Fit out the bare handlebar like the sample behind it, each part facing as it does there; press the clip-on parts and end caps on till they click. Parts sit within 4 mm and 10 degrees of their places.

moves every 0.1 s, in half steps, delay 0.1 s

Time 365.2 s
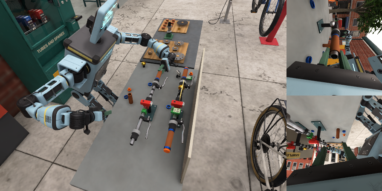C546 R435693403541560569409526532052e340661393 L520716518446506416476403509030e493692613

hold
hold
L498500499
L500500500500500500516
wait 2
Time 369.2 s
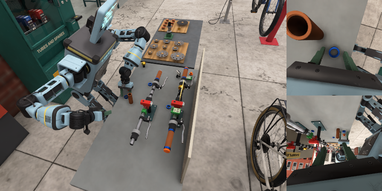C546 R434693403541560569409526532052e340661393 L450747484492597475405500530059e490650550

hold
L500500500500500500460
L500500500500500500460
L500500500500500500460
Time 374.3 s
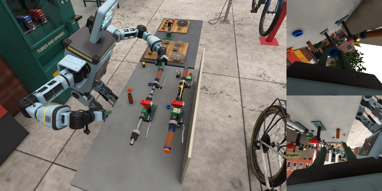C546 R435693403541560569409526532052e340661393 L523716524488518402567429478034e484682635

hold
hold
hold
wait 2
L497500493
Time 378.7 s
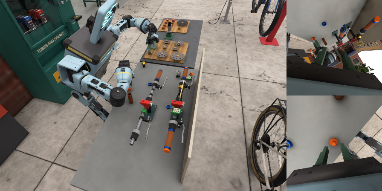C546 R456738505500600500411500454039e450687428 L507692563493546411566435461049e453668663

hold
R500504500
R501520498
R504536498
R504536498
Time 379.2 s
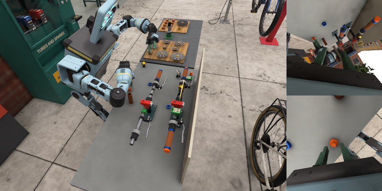C546 R456741504500600500411500454039e449689428 L507692563493546411566435461049e453668663

R501524498
R498512499
R500504500
hold
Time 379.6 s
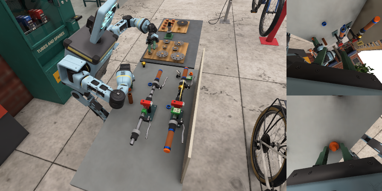C546 R457746504500600500411500454039e448692427 L507692563493546411566435461049e453668663

R500500500500500500461
hold
hold
hold
hold
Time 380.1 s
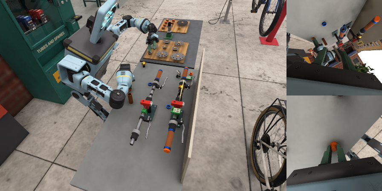C546 R457746504500600500411500454017e448692427 L507692563493546411566435461049e453668663

hold
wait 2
R500484500 L497492482490512501500
R502466501501496498500 L492482464477524502505
R509440508510480488500 L489482458463534503500e553496472
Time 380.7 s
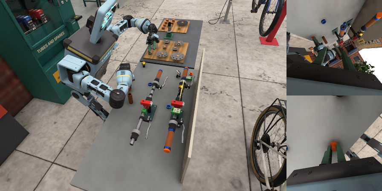C546 R457743504500600500411500454016e448691427 L506691560487541410564434461049e455667662

R520422517519462474500 L489484460453540504500e564498462
R532418527519452462500 L491486461447542502500
R542424538516448456500e504456490 L493490462442542502500
R552424545514448452500e505456496 L495492464440540502500
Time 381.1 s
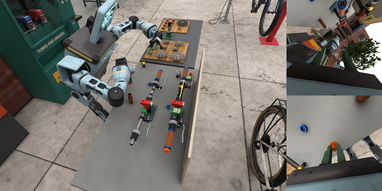C546 R462727509519597514431524432016e448683424 L504688552459508409555423468054e468668654

R556422547512448451500e503462499 L494494468442538502500
R558422551509450449500e504466500 L491494473448532503500
R560418552508452446500e503468502 L488490478456524503500
R559418553506452445500e502476501 L485492483467518503500
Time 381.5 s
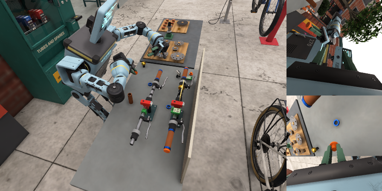C546 R475711519544583533475547416016e450674424 L502686545438473427551415488054e483676638

R557420552506452445500e498482499 L485490486480512502500
R554422550506456442500e498486499 L491494492490506501500
R551426546504460441500e499494497
R546434540502468444500e501498498 L500500500
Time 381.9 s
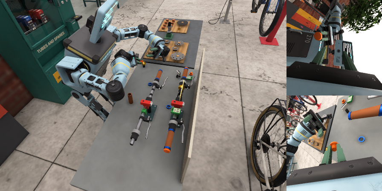C546 R487693530560560554525550417016e450670424 L500685543433463436551414496054e487680632

R538444533502476452500e502498504
R527458524501486465500
R518472516500492477500
R509484508500496488500
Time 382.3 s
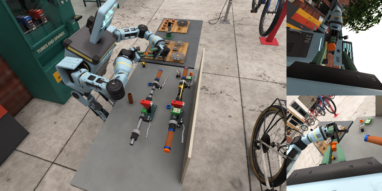C546 R495682536566540564552537423016e450669425 L500684543433463436551414496054e487680632

hold
R500500500
R500502500500500500500
hold
L498500499
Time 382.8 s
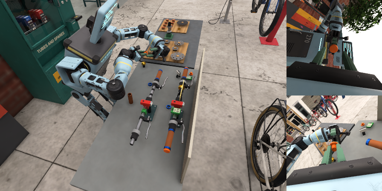C546 R495681537567537565554536424016e451669425 L500684543433463436551414496054e487680632

L485494490
L472488480500498500500
L473486479
L483490485
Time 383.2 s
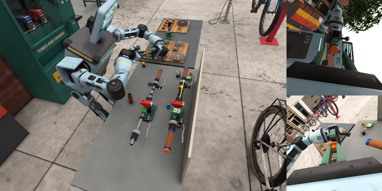C546 R495681537567537565554536424016e451669425 L496683540433463435551414496054e487680633

L493496493
hold
hold
L500500500500500500460
L500500500500500500460
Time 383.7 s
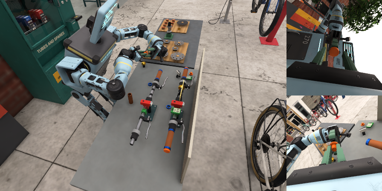C546 R495681537567537565554536424016e451669425 L494682539433463435551414497054e486680633

L500500500500500500460
L500500500500500500462
hold
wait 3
R500500500500500500524
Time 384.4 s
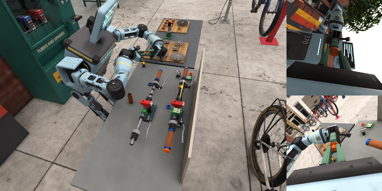C546 R495681537567537565554536424016e451669425 L494682539433463435551414496029e486680633

hold
hold
hold
hold
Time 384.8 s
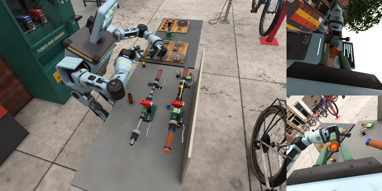C546 R495681537567537565554536424040e451669425 L494682539433463435551414497029e486680633

hold
R489494491 L508506510
R475488475499500502500 L520514517
R461484450496502510500e469466455 L535524524506494499500
R452486425493504519500e453446440 L546536521511486497500
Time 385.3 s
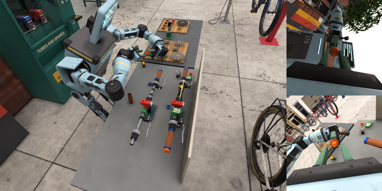C546 R492680533566539564553536423040e449668423 L497684541434463435551414496029e486680633

R455498406486506529500 L554554508520476494500
R462514396482508536500 L560572491527466491500
R470520389481510538500 L564576474533460492500
R474524387481510538500e425472439 L559578466535458493500
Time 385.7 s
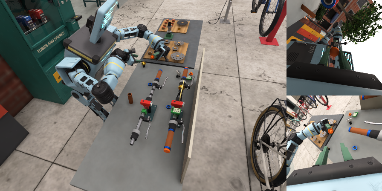C546 R483680513559558556541539417040e437658409 L510697541447478418548413492029e485680634

R474526387482510536500e425480446 L549572467531466496500e497494505
R473526384482512536500e430490454 L540560473524474496500e505500496
R475526385480512535500e436498462 L529546480515484498500
R477520386480514532500e439496466 L521524489508490498500
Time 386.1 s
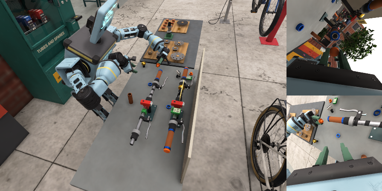C546 R476685488545578544523537410040e421654397 L519711535467498406548413486029e485681634

R474524387480514532500e446502473 L509516496
R473522384478514531500e450502478
R473522384477516533500e457500482
R474522383477516533500e462502486
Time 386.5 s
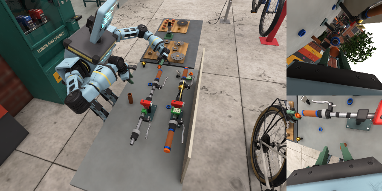C546 R470690464528592528507527404040e408654390 L521714534470500405548414485029e486681633

R476518384474516531500e470502488
R475520385474518531500e476502492
R477518398476516527500e478498493
R480514412479514522500
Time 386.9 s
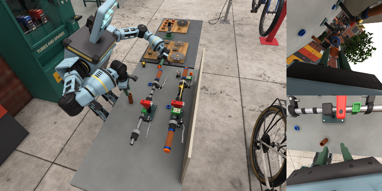C546 R464694440508599510490510401040e401655388 L521714534470500405548414485029e486681633

R485508437485508512500
R491508459491504506500
R497504479
hold
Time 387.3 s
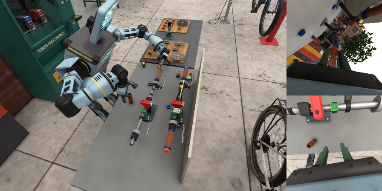C546 R461696427500600501485501401040e397655387 L521713534470500405548414485029e486681634

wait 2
R500500500
hold
L503504495
L508508486
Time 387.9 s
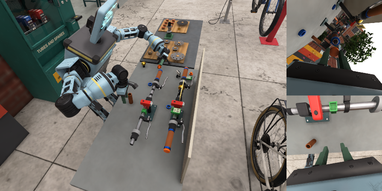C546 R461696427500600500485500401040e397655387 L521714534470500405548414485029e486681634

L513512480
L515512476499502502500
L511510479
L502506482
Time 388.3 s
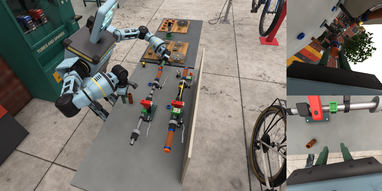C546 R461696427500600500485500401040e397655387 L524716531469500405548414485029e488683629

L497500486
L496498491
L496500491
L495500490
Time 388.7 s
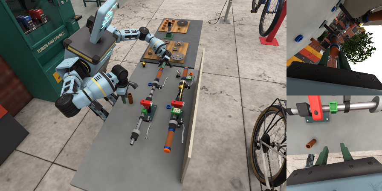C546 R461696427500600500485500401040e397655387 L524716528469499405548414485029e489684627

L494500491
hold
hold
L496500491
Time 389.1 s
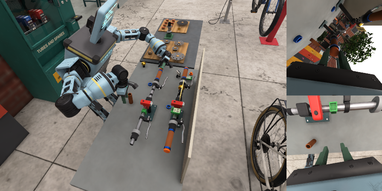C546 R461696427500600500485500401040e397655387 L524716526469499405548414485029e489684627

L495500482
L492500479
L492500476
L490500468
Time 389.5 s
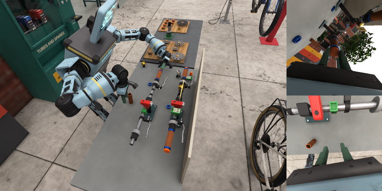C546 R461695428500600500485500401040e397655387 L523716525469499405548414485029e490684626

L487500461
hold
hold
hold
L493500481500500500500
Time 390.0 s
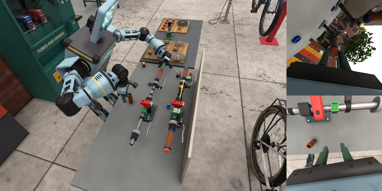C546 R461695428500600500485500401040e397655387 L523716524469499405548414485029e490684625

L498500499
L500500500
L500500500500500500517
hold
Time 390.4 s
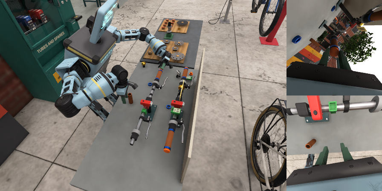C546 R461696427500600500485500401040e397655387 L523716524469499405548414485029e490685626

hold
hold
hold
L500502500
hold
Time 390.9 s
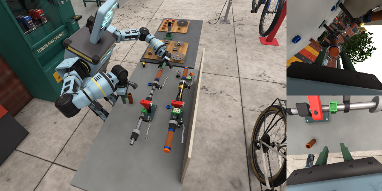C546 R461696427500600500485500401040e397655387 L523716525469499405548414485046e490685626

hold
hold
R522504509500502500500 L493494515e494488513
R551506520500504500500 L485488531504500498500
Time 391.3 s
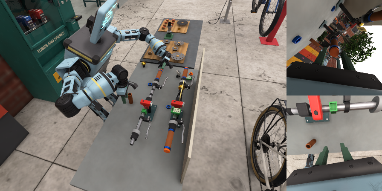C546 R461696427500600500485500401040e397655387 L523716525469499405548414485046e490685626

R577502532496514500500 L479480553524500484500
R592500541492526497500 L474476571545502469500
R599498545490532494500 L478472581556506460500
R600500544488534493519 L481476583562510458500
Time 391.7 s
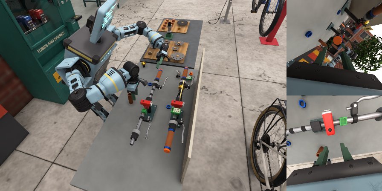C546 R479696435500600497472497404040e413653392 L518712537470525408534413465046e484674637

R602508545486536492500 L485476588565512460500
R601516547488536490500e586486570 L487476593565514460500e459432531
R596526546489538488500 L489474597564518462500e467446522
R594536542491542487500 L490472600566520463500e471468520
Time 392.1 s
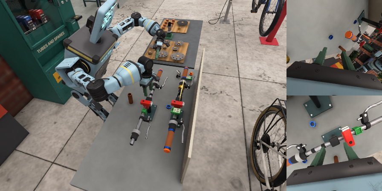C546 R500699444504599487447491416059e433650406 L515707556477571433505432427046e475658647

R592552538494544487500 L493472597567522464500e484486511
R586564533496546488500 L497472595565522468500e493490503
R578574526497548489500 L500472587559520473500e494486501
R569584517499546490500 L499474577550518480500e496484500
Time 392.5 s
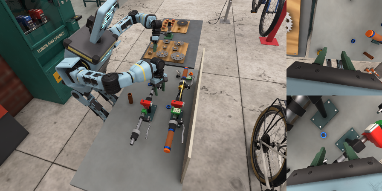C546 R519710452506598480422492438059e448654422 L514700577492597475479474406046e470653650

R560594509499544490500 L496480559536514487500e498494499
R553594502499542490500 L496484540523508493500e496496502
R539592498498536492500 L498492522513504499500
R528578496498528492500
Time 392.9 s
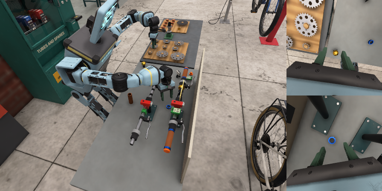C546 R531730454505597478406497466059e456665437 L513696588500600499470499405046e469652651

R516558493497520493500 L499500502
R507538493498512496500 L498502499500500500500
R504520498499506497500
R501506498 L500500500
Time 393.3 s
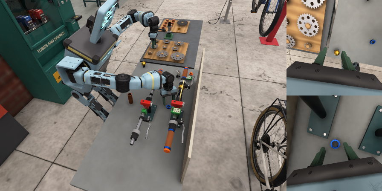C546 R534741453505597475402500478059e459673444 L513696588500600500470500405046e469651651

hold
hold
R497518493
R496532488
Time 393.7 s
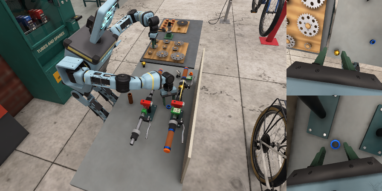C546 R534741453506597475402500479059e459674444 L513696589500600500470500405046e469651651

R496534491
R500520496
R500510500
hold
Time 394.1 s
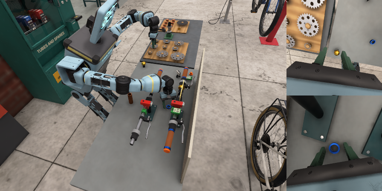C546 R534747451505597475402500479059e458677444 L513696589500600500470500405046e469651651

hold
R500500500500500500460
R500500500500500500460
R500500500500500500460
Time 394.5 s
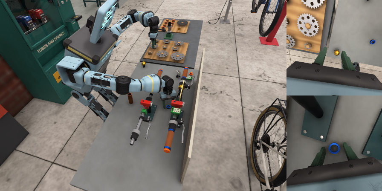C546 R534747451506597475402500479049e458677444 L513696589500600500470500405046e469651651

R500500500500500500460
R500500500500500500490
R500500500500500500490
R500500500500500500490
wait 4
R499484502
R498464503
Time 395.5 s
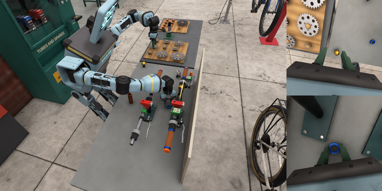C546 R534747451506597475402500479033e458677444 L513696589500600500470500405046e469651651

R490440501
R477422495498498499500
R464410482499498497500
R454408476499498497500
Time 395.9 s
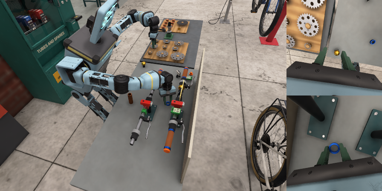C546 R531736451506596474402501478033e457670438 L514696589500600500470500405046e469651651

R448408470498498499500
R445410468497498498500
R443412467498498499500
R441414466500498500500e451448446 Le500500500
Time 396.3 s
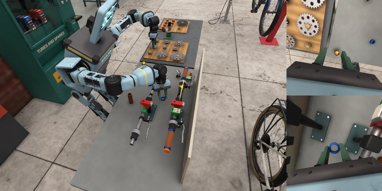C546 R521716445510596473403503476033e448658422 L513696589500600500470500405046e469651651

R439418462
R434424459501502503500
R425438453501504506500
R419452449503504507500
